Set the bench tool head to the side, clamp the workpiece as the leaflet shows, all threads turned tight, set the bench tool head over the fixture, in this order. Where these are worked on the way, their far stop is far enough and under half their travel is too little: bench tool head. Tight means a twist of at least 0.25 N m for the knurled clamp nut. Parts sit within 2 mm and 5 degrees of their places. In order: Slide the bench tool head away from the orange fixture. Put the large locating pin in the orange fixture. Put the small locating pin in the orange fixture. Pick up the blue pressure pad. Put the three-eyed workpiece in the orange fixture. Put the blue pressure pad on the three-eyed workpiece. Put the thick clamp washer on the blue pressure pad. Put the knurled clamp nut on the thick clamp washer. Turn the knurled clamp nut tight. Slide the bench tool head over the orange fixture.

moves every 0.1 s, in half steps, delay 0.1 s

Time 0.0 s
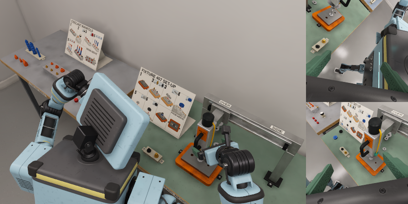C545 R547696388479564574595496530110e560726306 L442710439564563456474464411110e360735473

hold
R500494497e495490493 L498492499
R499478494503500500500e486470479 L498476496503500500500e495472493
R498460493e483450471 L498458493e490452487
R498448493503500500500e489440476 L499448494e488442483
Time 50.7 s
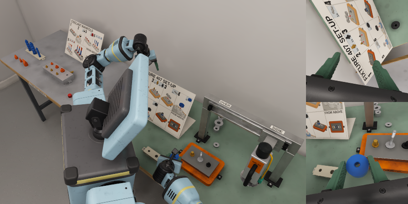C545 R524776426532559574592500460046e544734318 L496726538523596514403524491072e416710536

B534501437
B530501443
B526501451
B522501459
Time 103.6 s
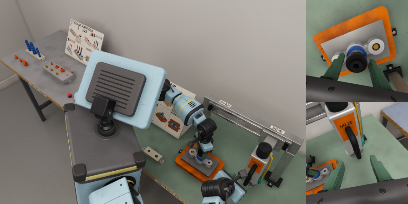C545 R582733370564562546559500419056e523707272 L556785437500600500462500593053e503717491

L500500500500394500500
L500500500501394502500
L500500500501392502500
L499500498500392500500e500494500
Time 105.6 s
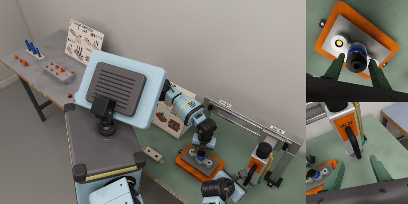C545 R582733370564562546559500419056e524707272 L556784436500600500598500479053e503718491

L499500498500396500500
L500500500500430500500
L500500500500472500500
hold
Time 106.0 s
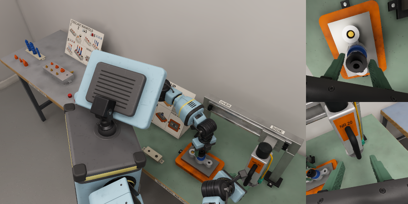C545 R582733370564562546559500419056e524707272 L556784436499600500591500540053e503718491

L500500500
L500500500500502500493
hold
L500500500500500500500
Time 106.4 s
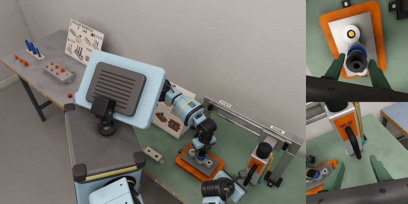C545 R582733370564562546559500419056e524707272 L556784436500600500591500540046e503718491

L500500500500500500493
hold
L501500502500500500493
hold
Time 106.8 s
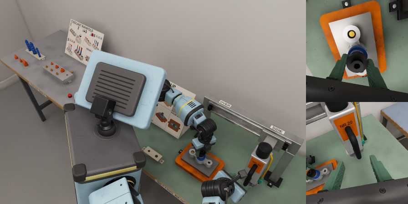C545 R582733370564562546559500419056e524707272 L556784436499600500591501540041e503718491

hold
L501500502500502500504
L501500502500536500500
L501500502500580500500
L501500502500602500500
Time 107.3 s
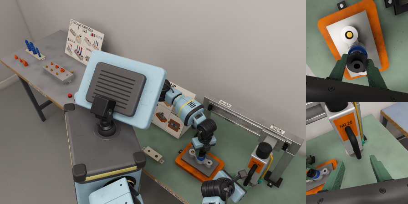C545 R582733370564562546559500419056e524707272 L556784436499600500598501522041e503718491

L501500502499608498500
L501500502499608498500
L503500501500608500500
L503500501500608500500
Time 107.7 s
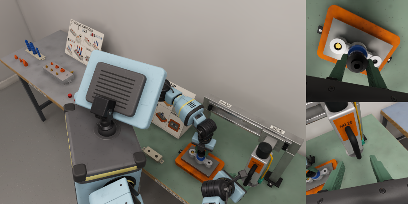C545 R582733370564562546559500419056e524707272 L556784436499600500583501444041e503718491

L503500501497608499500
L503500501497608499500
L503500501499608498500e500492500
L503500501499608498500
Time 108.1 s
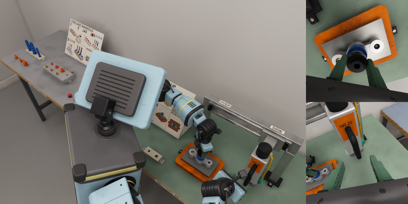C545 R582733370564562546559500419056e524707272 L556785436499600500515500401041e503718491

L503500501497608499500
L503500501497608499500
L502500499497608499500
L502500499498608501500
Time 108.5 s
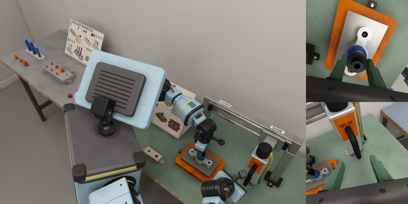C545 R582733370564562546559500419056e523707272 L556785436500600500437500422041e503718491

L502500499498608501500
L502500499498608501500
L502500499498608501500
L502500499498608501500
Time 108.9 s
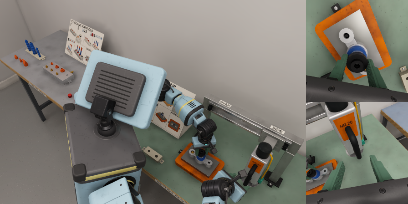C545 R582733370564562546559500419056e523707272 L556785436500600500400500493041e503718491

L502500499498608501500
L502500499499608498500
L502500499499608498500
L502500499498608501500
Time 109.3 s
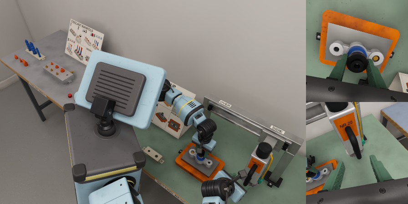C545 R582733370564562546559500419056e523707272 L556785436500600500427499569041e503718491

L502500499498608501500e500492500
L502500499499608498500
L500500500497608499500
L500500500497606499500
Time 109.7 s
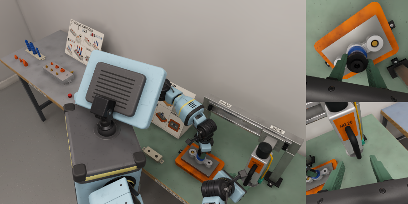C545 R582733370564562546559500419056e524707272 L556785436499600500501500600041e503717490

L500500500497604499500
L500500500498570501500
L500500500500528500500
hold
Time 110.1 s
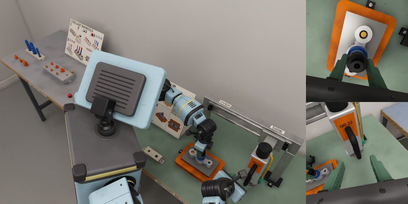C545 R582733370564562546559500419056e524707272 L556785436500600500559500581041e503717491

hold
L501500502500500500512
hold
hold
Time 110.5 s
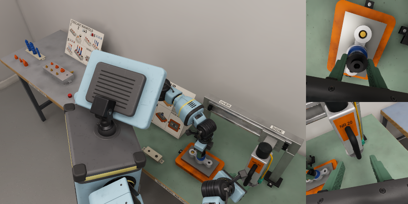C545 R582733370564562546559500419056e524707272 L556785436500600500560500580049e503717491

hold
L499500498500482500500
L499500498500440500500
L500500500500406500500
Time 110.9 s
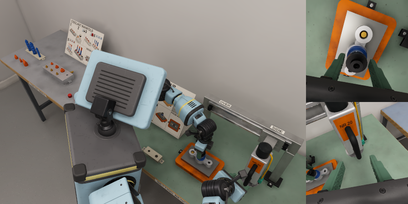C545 R582733370564562546559500419056e524707272 L556785436500600500550500587053e503717491

L500500500501396502500
L500500500501394502500
L500500500500392500500
L500500500500392500500
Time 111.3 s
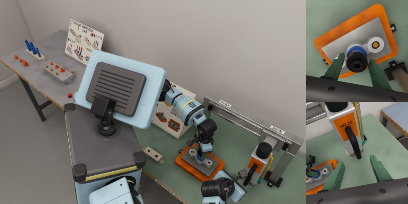C545 R582733370564562546559500419056e524707272 L556785436499600500473500596053e503718490

L500500500500394500500e500494500
L500500500500394500500
L500500500500392500500
L500502500501392502500
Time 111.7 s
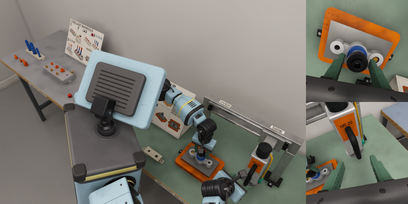C545 R582733370564562546559500419056e523707272 L556785436500600500411500545053e503717491

L500500500501392502500
L500500500502394499500
L500500500502394499500
L500500500500392500500
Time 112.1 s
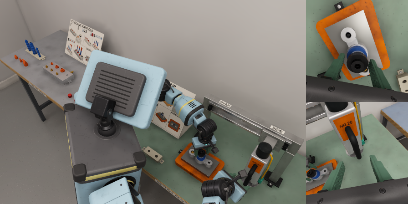C545 R582733370564562546559500419056e523707272 L556785436500600500406500466053e503718491

L500500500500392500500
L500500500500392500500
L500500500500394500500
L500500500501394502500e501494497
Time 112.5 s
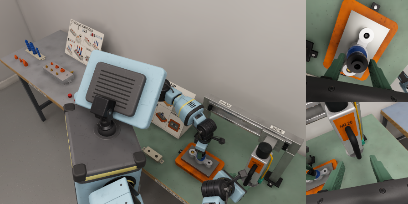C545 R582733370564562546559500419056e523707272 L556785436500600500462500408053e503718491

L500500500501392502500
L502498499502392499500
L500500500500392500500
L500500500500394500500
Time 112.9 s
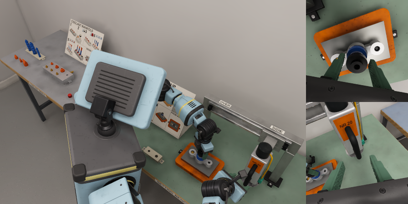C545 R582733370564562546559500419056e523707272 L556785436500600500542500409053e503718490

L500500500501394502500
L499500498501392502500
L500500500501392502500
L500500500500394500500
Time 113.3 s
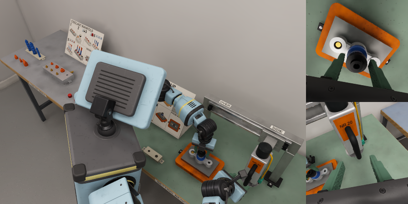C545 R582733370564562546559500419056e523707272 L556785436499600500595501469053e503718491

L500500500502394499500
L500500500501410502500
L500500500500452500500
L500500500500486500500
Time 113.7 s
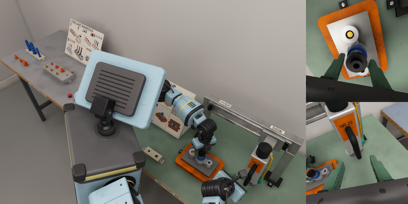C545 R582733370564562546559500419056e523707272 L556785436499600500592501538053e503719490

hold
hold
L500500500500502500493
hold
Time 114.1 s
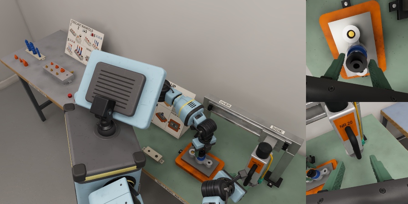C545 R582733370564562546559500419056e523707272 L556785436499600500592501540053e503719491

L500500500500500500493
hold
L501500502500500500493
hold
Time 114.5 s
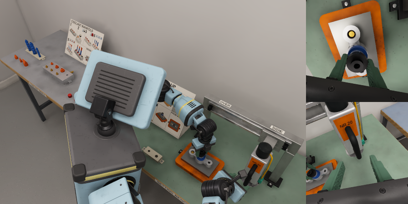C545 R582733370564562546559500419056e523707272 L556785436499600500592501540041e503719491

L501500502500516500500
L501500502500558500500
L501500502500594500500
L501500502499606498500
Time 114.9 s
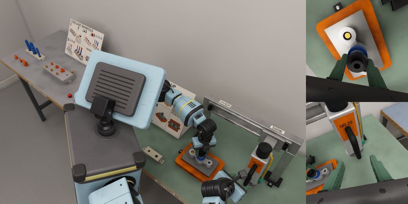C545 R582733370564562546559500419056e523707272 L556785436499600500599501511041e503719491

L501500502499608498500e500492500
L503500501499608498500
L503500501499608498500
L503500501499606498500
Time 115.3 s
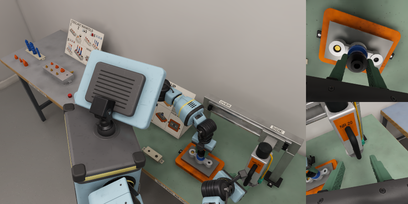C545 R582733370564562546559500419056e523706272 L556785436499600500576501435041e503718490

L503500501499606498500
L503500501497608499500
L503500501497608499500
L503500501497608499500
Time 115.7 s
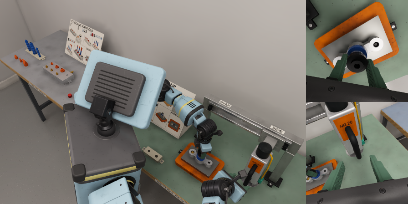C545 R582733370564562546559500419056e523706272 L556785436499600500504500400041e503718490

L503500501497608499500
L503500501497606499500
L502500499497606499500
L502500499498608501500
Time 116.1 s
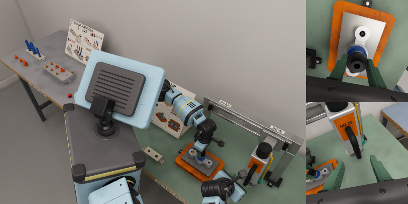C545 R582733370564562546559500419056e523706272 L556785436500600500429500429041e503718490

L502500499500608500500
L502500499498608501500
L502500499498608501500e503494501
L502500499500606500500
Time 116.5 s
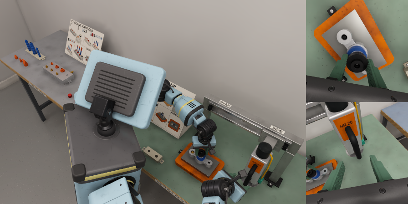C545 R582733370564562546559500419056e523706272 L556785436499600500400499504041e503718490

L502500499499606498500
L502500499499608498500
L502502499500608500500
L502502499498608501500
